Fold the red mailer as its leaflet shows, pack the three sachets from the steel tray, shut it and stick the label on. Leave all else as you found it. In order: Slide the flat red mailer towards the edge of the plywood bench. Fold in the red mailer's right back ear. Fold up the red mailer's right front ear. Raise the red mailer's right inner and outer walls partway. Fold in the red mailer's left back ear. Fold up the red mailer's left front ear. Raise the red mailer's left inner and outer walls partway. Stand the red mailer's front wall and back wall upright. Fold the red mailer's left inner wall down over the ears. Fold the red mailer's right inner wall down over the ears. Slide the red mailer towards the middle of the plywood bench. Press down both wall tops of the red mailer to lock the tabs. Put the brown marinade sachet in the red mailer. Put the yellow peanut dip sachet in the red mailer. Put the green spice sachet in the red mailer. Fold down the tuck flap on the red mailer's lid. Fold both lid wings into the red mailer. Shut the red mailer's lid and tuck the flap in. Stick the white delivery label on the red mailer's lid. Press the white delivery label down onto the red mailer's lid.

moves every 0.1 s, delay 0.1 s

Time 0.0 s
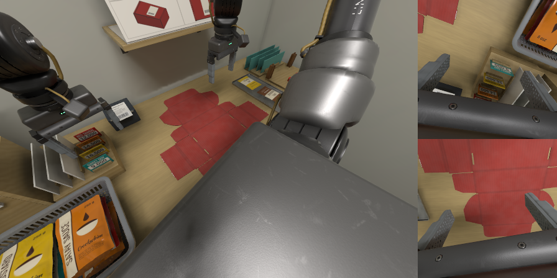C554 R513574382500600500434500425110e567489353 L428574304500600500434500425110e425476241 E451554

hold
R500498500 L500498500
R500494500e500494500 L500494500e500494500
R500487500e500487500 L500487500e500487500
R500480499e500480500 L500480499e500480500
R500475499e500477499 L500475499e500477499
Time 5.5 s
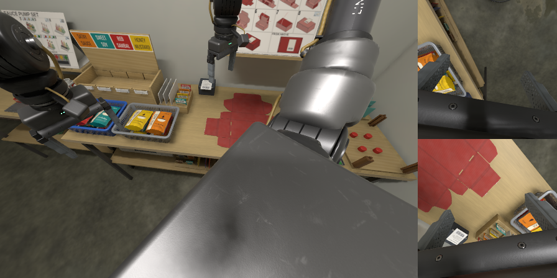C554 R514574382501600500434500425110e574489348 L429575304501600499434500425110e430476240 E451554

L508496496 B441503433
B438504430
R498499499 B438504430
B443504437
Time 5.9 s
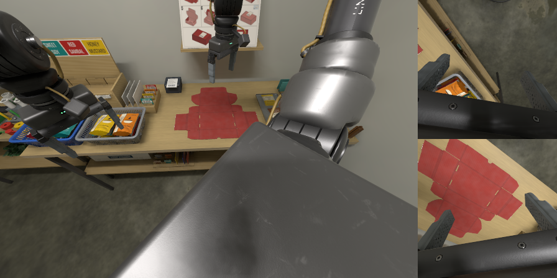C554 R514574382500600500434500425110e572489349 L428574304500600500434500425110e427476241 E451554

B449503444
R497500499 B459503455
B471502468
L495502502 B484501483
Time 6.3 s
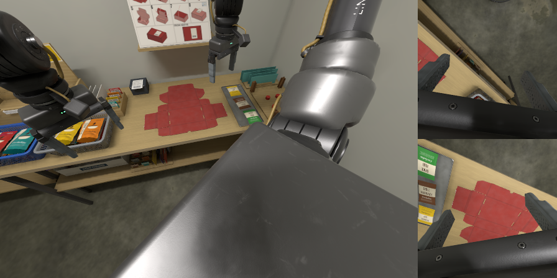C554 R514573383499600500434500425110e568489352 L428573304499600500434500425110e425476242 E451554

R493502503 B498501493
R491501503 L492503502 B509501488
B518501474
R499501502 L499501502 B527500458
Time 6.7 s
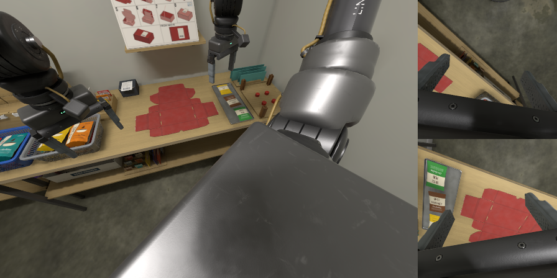C554 R513573383500600500434500425110e568489353 L428574304500600500434500425110e425476244 E451554

R505501502 B535500444
B540499434
R501502503 L501501504 B543498429
B546498424
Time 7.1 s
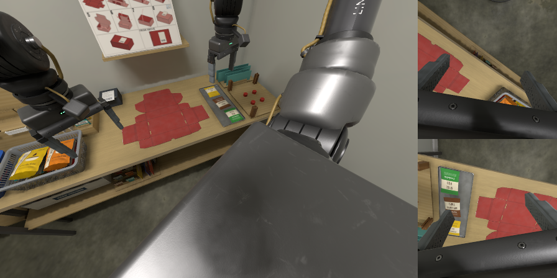C554 R514574382500600500434500425110e569489353 L428574304500600500434500425110e423476246 E451554

L499500500 B546498427
B544498428
B539498435
B533498445
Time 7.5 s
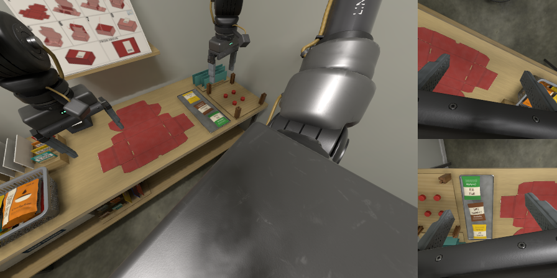C554 R514574382500600500434500425110e570489352 L428574304500600500434500425110e425476244 E451554

B525499457
L501499497 B516499472
R500498496 B507500487
R499498496 L499498495
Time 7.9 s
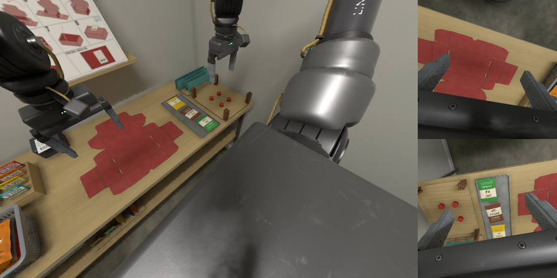C554 R514574382500600500434500425110e568489352 L428574304500600499434500425110e425476241 E451554

hold
L500499498
R499500501
hold
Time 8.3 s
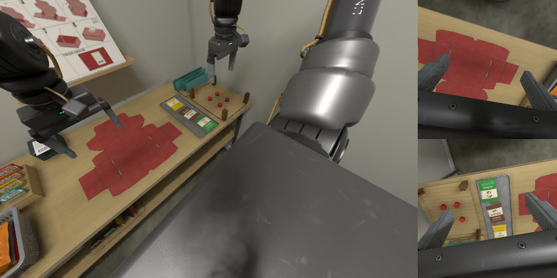C554 R514574383500600500434500425110e567489353 L428574304500600500434500425110e425476242 E451554

hold
L500500499
hold
hold
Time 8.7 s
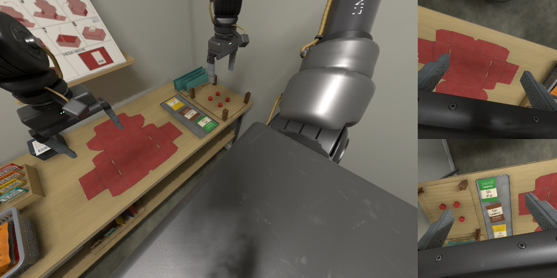C554 R513574382500600500434500425110e567489353 L428574304500600500434500425110e425476241 E451554

hold
L493506498502491498460
L486512494504480495460
L476519489506467491460
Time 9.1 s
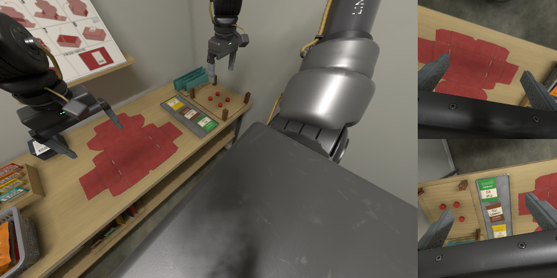C554 R513574382500600500434500425110e567489352 L426575303501600502439502420110e419477239 E451554

L469523486507458488500e433523475
L465526484507453487460e429530470
L465527485505452487460e435534468
L466526486504452487460e440539467
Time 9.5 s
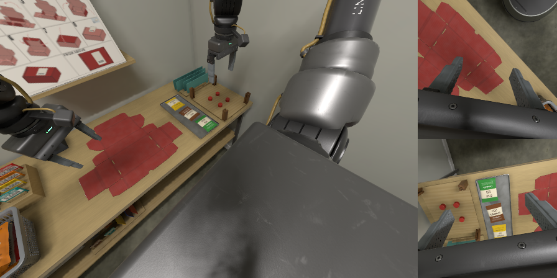C554 R514574382500600500434500425110e568489353 L415584299513598515493516401058e394488229 E451554

L468525486502452486460
L468525486501452486463
L466525485500452486500
L465525485499452486500
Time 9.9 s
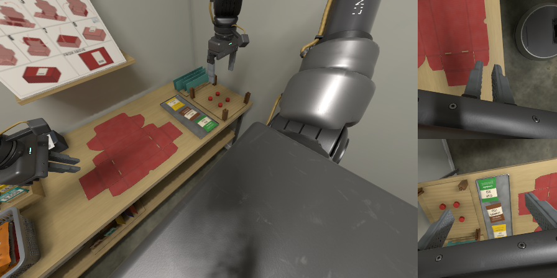C554 R513574382500600500434500425110e567489353 L402595293517595527558513419001e376502216 E451554

L465525485498451486500e476528471
L467525485498452486500e482524475
L467525485498452486500e484525476
L466525485497451487500
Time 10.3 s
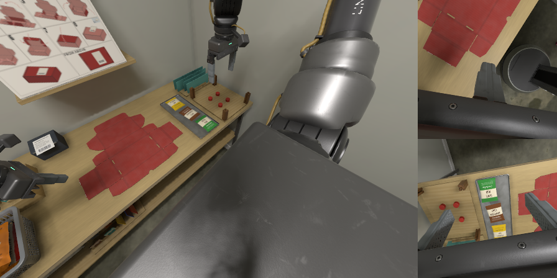C554 R514574382500600500434500425110e567489353 L388605287514592536596496473000e368513206 E451554

L466524485496452488500
L465525484496451488500e488529483
L465525484496453489500e489530485
L471521486497460491500e492523488
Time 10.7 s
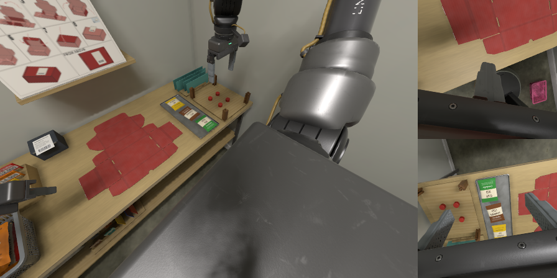C554 R513574382500600500434500425110e567489353 L374614281505592538590479538000e362524198 E451554

L479515490498470494500
L490508495499484497500
L496503498499494500500
hold
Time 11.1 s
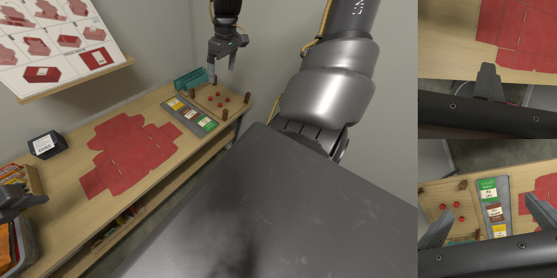C554 R513574382500600500434500425110e567489353 L367620278499593536569474567000e361528197 E451554

hold
L500500500500500500500
hold
R502500501
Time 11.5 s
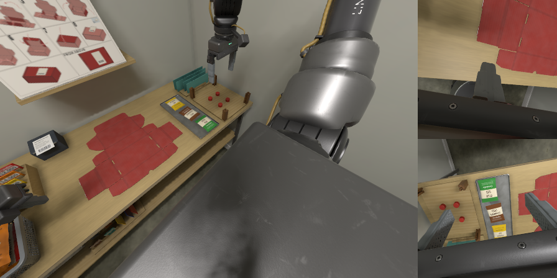C554 R513574382500600500434500425110e567489353 L367620278498593536569475568000e361528197 E451554

R506501503500499502500
R510502506501497503500
R513504508501496504500 L501499500
R517506509501495505500
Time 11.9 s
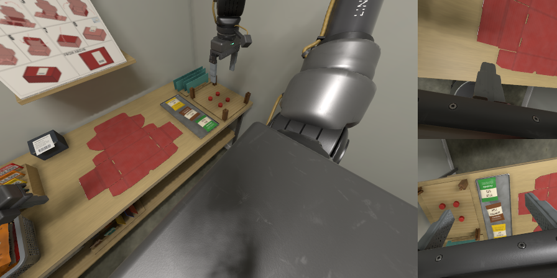C554 R516574384497600501436499424110e572491353 L367620278499593536569475568000e361528197 E451554

R519508510501494506500e527514497
R521512511502493507500e530517496
R521516511502491507500
R520521509502489508500
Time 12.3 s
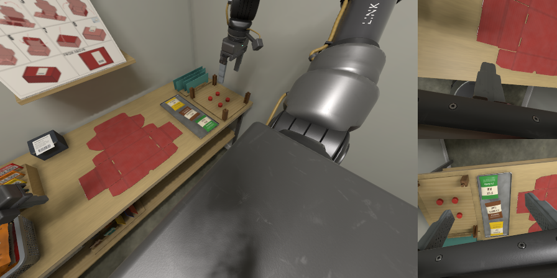C554 R524578388489599502443495418110e584498352 L367620278499593536569475568000e361528197 E451554

R518525508503487509500
R513531506503485510500
R507536504504482510500
R499540501504480510500e522549505
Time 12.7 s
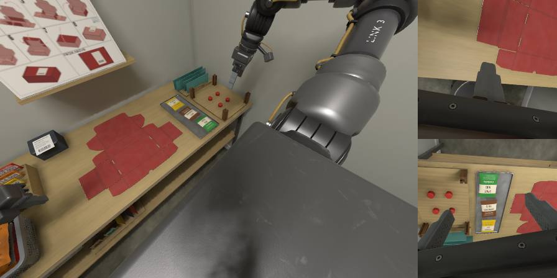C554 R530589391475597502460491409110e597514352 L367620278499593536569475568000e361528197 E451554

R490542497505477510500e516555508
R479544494505475510500e510559511
R470544491506473510500e498557514
R461543487507470511500e491555516
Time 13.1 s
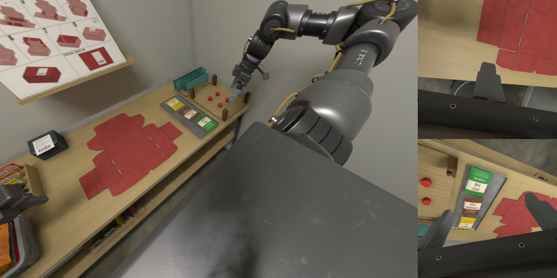C554 R525606390462592498492494400110e601537356 L367620278498593536569475568000e361528197 E451554

R452540483508467511500e482553518
R444535479510464510500e472548522
R440530476511463510500e464542522
R435522475514461510500e456536523
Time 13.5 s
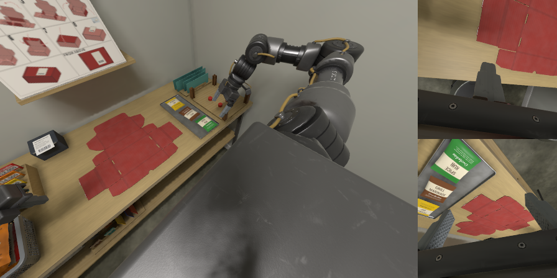C554 R505622383452587488538508408110e590557364 L367620278498593536569475568000e361528197 E451554

R435517473515461509500e452527522
R435511473518460509500e446519522
R438506474519460508500e444509520
R441502474520460507500e442501518
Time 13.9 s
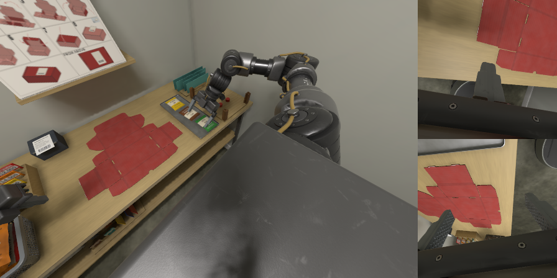C554 R480628373451585479577531445110e570565373 L367620278498593536569475568000e361528197 E451554

R446498476521461506500e441492516
R452495479522463505500e446487512
R457493482522464504500e447483509
R464492486521467503500e451479506
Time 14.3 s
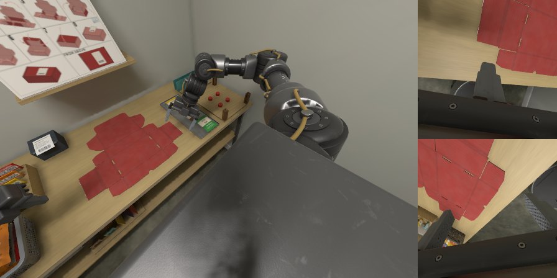C554 R459627364456587479589546502110e548561378 L367620278498593536569475568000e362528197 E451554

R469491489520470502500e457477503
R474490493520473502500e462476501
R478490495518476501500e466476500
R482491498516479500500e472477499
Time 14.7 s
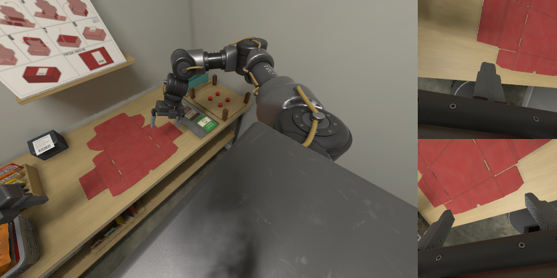C554 R446624360461591487577540550110e532551379 L367620278498593536569475568000e362528197 E451554

R486492499514482499500e475480497
R489492500512486499500e482483498
R492494501509489500500e486486497
R495496501506493500500
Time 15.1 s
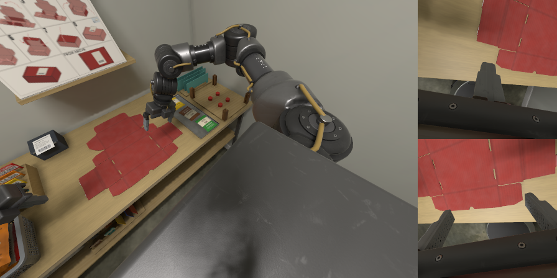C554 R441621360464593495563528573110e524545378 L367620278499593536569475568000e361528197 E451554

R498498500503496500500
hold
hold
hold
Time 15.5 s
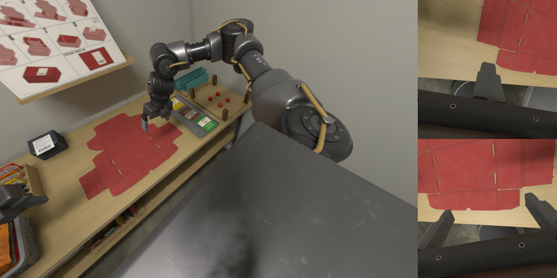C554 R440620360464593497559525577110e522543377 L367620278498593536569475568000e361528197 E451554

E513500
R500500500 E540500
E574500
E604499
E623499
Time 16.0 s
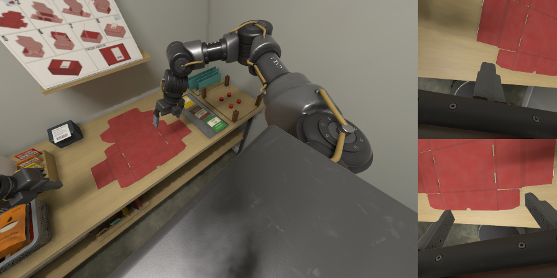C554 R465620369464593504572525564110e550543371 L378620302505593536581475553000e357528224 E462554

E628499
E616500
E589500
E553500
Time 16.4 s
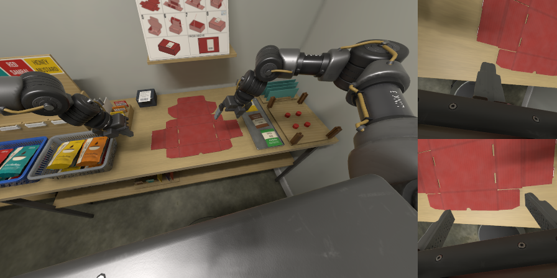C554 R538620368471593521595525519110e612543327 L429620354522593528597475506000e372528297 E492554

hold
hold
hold
hold
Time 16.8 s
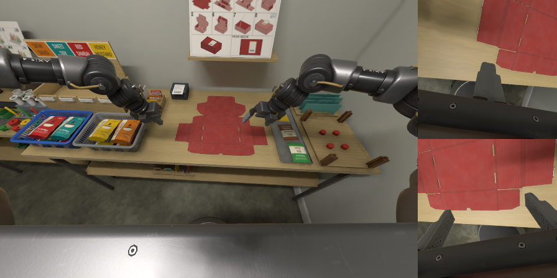C554 R556620362474593525597525507110e624543312 L446620362526593525597475493000e382528313 E500554

hold
hold
R505508511502501498460 L505506510502500501500
R512517524504503496460 L511514522505499503500
R519530540507505493460 L519524537509499505500
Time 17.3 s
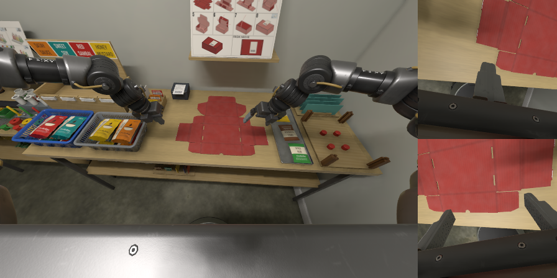C554 R558623367477593528597523506093e623545313 L448622367524593528597477492000e386530317 E500554

R524538552509506491460 L524530547511498506500
R527542557510506490460 L527533552512498507500e549525528
R528542558510506490460 L527533553513498508500e554528526
R527542555510506491460 L526532552513498508500e555529521
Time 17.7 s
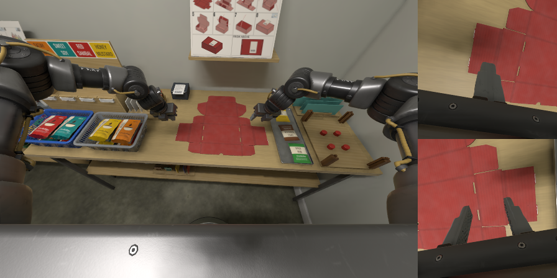C554 R567638387491591540599510500036e614554318 L457635385515590542599487492000e403539326 E500554

R525543552509506491464 L527532552514498507500e553539517
R518547541507504493500 L525534550512498506500
R511551528506503495500 L523537546510498505500
R505546516 L516543536508499504500
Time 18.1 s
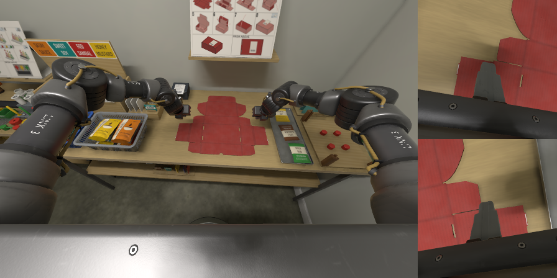C554 R575657404502588548600501494000e602567323 L467648405507583555600497493000e425555331 E500554

R502535508 L510545523507499503500e533553495
R500521503 L503540512e522547493
R499513500 L499531506e514535492
R499509499 L499520503
